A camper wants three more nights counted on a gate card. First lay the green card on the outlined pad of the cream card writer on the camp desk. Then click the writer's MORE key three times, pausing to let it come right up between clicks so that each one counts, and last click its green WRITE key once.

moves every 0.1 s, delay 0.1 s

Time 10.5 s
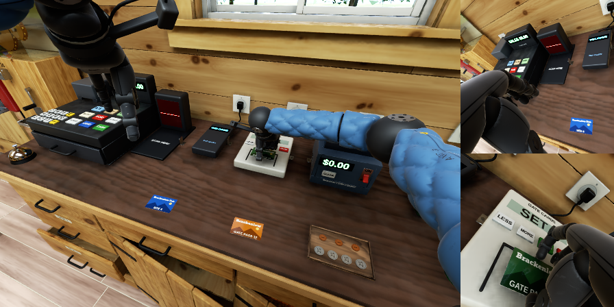C536 R530615401500600500549499587029t517515608i527578609m506545565r487542558e577551328 L456540329500600500542500409096t517513622i529394623m506393625r482393621e405514262

hold
hold
R499498498
hold
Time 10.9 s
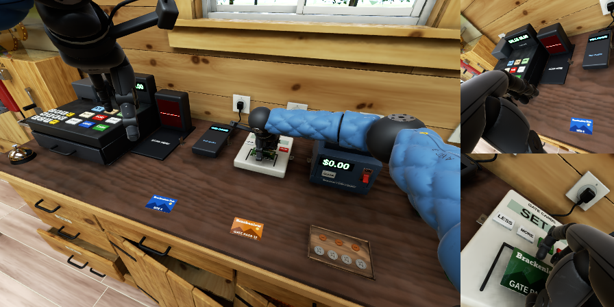C536 R530615401500600501549499587029t517515608i527578609m506545565r487542558e577551328 L456540329500600500542500409096t517513622i529394623m506393625r482393621e405514262

hold
R498503499
R497508500
R498510499
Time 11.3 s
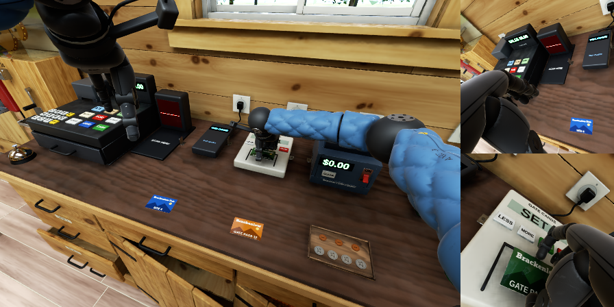C536 R529617401500600500549499587029t517515608i527578609m506545565r487542558e576552328 L456540329500600500542500409096t517513622i529394623m506393625r482393621e405514262

R499507498
R500504498
R500502499
Re496498501
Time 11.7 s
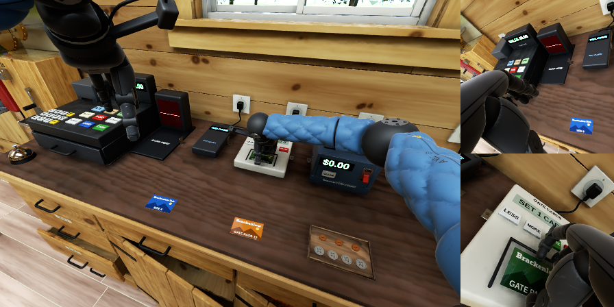C536 R529620401500600500549499587029t517515608i527578609m506545565r487542558e575554328 L456540329500600500542500409096t517513622i529394623m506393625r482393621e405514262

hold
hold
hold
R500497498t501502499i500498500
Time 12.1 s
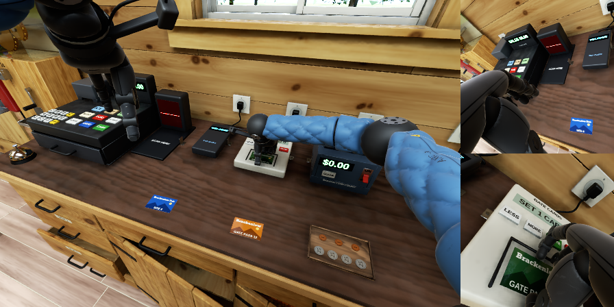C536 R529620402500600501549499587029t517515608i527578609m506545565r487542558e575553328 L456540329500600500542500409096t517513622i529394623m506393625r482393621e405514262

R500496498t500500499i500499500
R499493499t500499500i500501501
R499491499t500498502i500502503
R500486500t500496504i500503504m500500501
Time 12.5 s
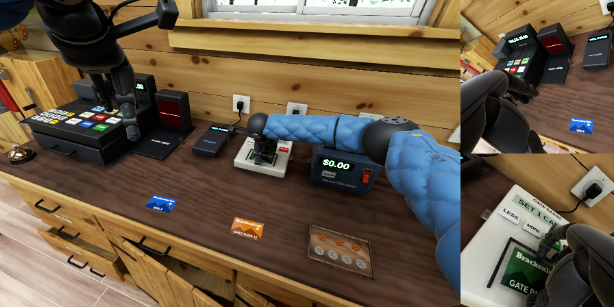C536 R529619402500600501549499587030t517515608i527578610m506545565r487542558e575552328 L456540329500600500542500409096t517513622i529394623m506393625r482393621e405514262

R502481503t500495506i500504506m500499505r500499504
R504480508m500499507r500499505
R505483512t500497503m500499507r500499506
R502489508r500499505
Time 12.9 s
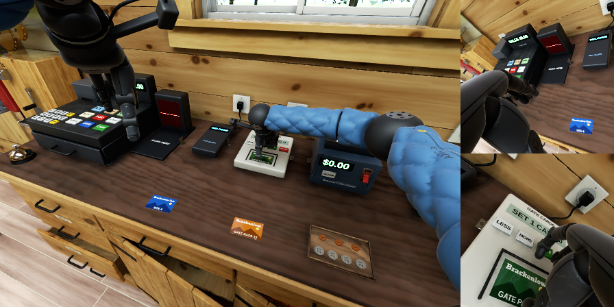C536 R530612405500600501549499587037t517510614i527583616m506544571r487541562e575550329 L457540329500600500542500409096t517513622i529394623m506393625r482393621e405514262

Rm500500503
hold
Rr500500501
Rt501500500i500501500
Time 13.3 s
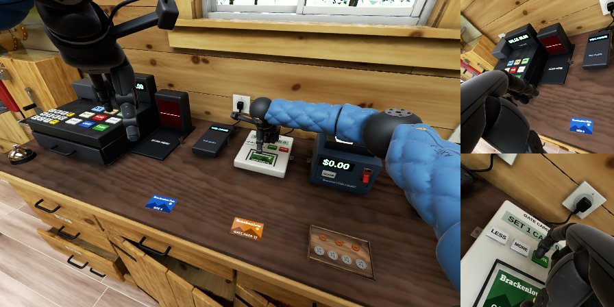C536 R531610406500600500549499587038t517509615i527583616m506543575r487540566e575549329 L456540329500600500542500409096t517513622i529394623m506393625r482393621e405514262

Rt515509503i501510501m500501506r500500502
Rt540528500i502525501m500511531r500499515
R500498498t552552486i504544491m500553549r499525546
Rt538568467i505545481m500596527r494576545
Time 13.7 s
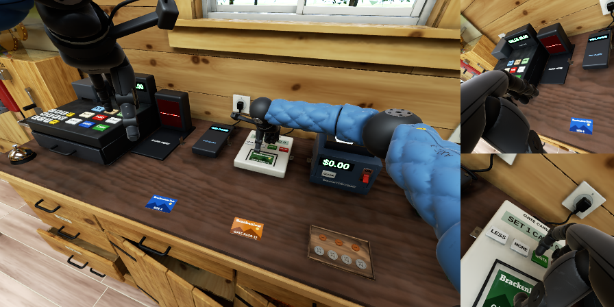C536 R531610406500600501549499587034t546525618i529602618m506548597r487539577e575549329 L456540329500600500542500409096t517513622i529394623m506393625r482393621e405514262

Rt502569459i503531481m500595493r492596516
Rr493578483
Rt488517490m500511492r497528486
Rt494501502i499491509m500495504r499505495
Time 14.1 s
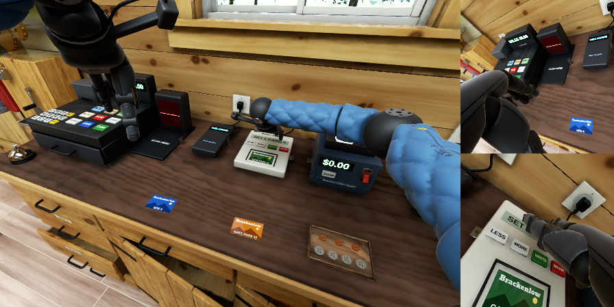C536 R531610406500600501549499587029t565599575i533641598m506650605r479639603e575549329 L456540329500600500542500409096t517513622i529394623m506393625r482393621e405514262

Rt496487510i496462526m500458519r503475515
Rt488474512i493430528m500415502r506431508
Rt477462508i492421514m500410466r508409473
Rt467458497i495447501m500443451r505435452
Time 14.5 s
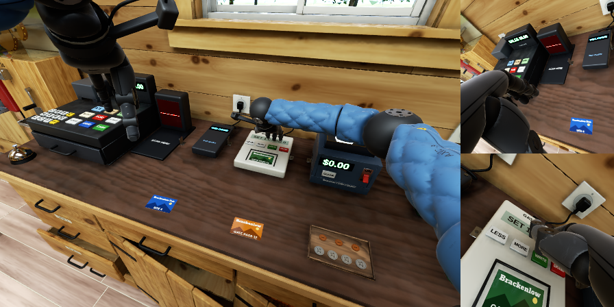C536 R531610406500600501549499587000t555583587i527589628m506579621r484586620e575549329 L456540329500600500542500409096t517513622i529394623m506393625r482393621e405514262

Rt474469493i498475496r501475455
Ri499493498
Rt491494496i500499500m500500496r500499494
R500498500t496498497i500496499r500500498
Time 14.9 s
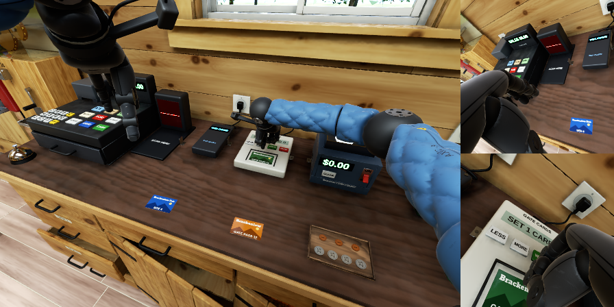C536 R531610406500600501549499587000t526546582i524550625m506544576r487541568e575549329 L456540329500600500542500409096t517513622i529394624m506393625r482393621e405514262

R500498506i500497499r500500499
R500499512
R501500519
R501501525
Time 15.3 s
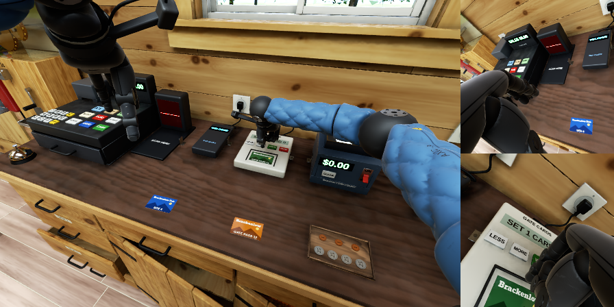C536 R531611410500600500549500587000t523544581i523547624m506544575r487540567e570550329 L456540329500600500542500409096t517513622i529394623m506393625r482393621e405514262

R501502525
R501504520
R501506513
R500507507
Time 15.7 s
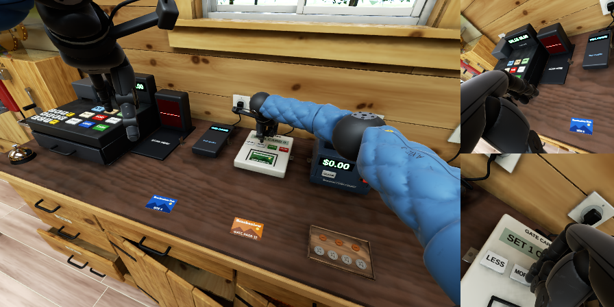C536 R532613421500600500549500587000t523544581i523547624m506544575r487540567e557553330 L457540329500600500542500409096t517513622i529394623m506393625r482393621e405514262

R500509502
R500511498
R500508497
Ri500501501
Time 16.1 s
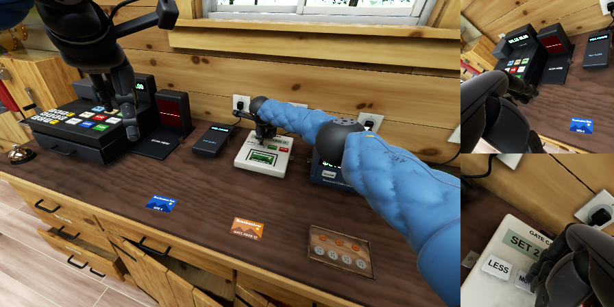C536 R532616423500600501549499587000t523543581i523546623m506544575r487540567e553555330 L457540329500600500542500409096t517513622i529394623m506393625r482393621e405514262

R500500496i500502501
R500494496499500500500
R500490496i500501500
R500487496
